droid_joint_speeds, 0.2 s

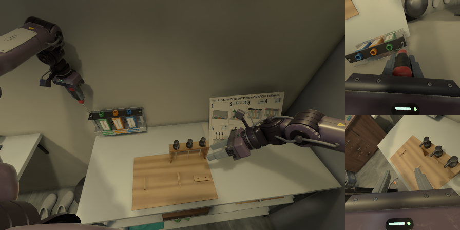R joints 103 45 -126 105 -23 33 -91, 447 -35 308, -16 73 -67, 91 -16 -38, 56. L joints 108 55 -123 44 -80 19 79, 541 588 345, 7 3 -100, 0 100 3, 29. Torso joints 919. Base. Head 16 47. Camera 133 25 809, 65 19 -73, 28 -96 0

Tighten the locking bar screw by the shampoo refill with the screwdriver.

[0.00, 0.00, 0.00, 0.01, 0.00, -0.01, 0.00, 0.49, -0.12, 0.09, 0.37, 0.03, -0.10, -0.28, 2.11, 1.00, 0.002, 0.000, 0.000, 0.00, 0.00, 0.00]
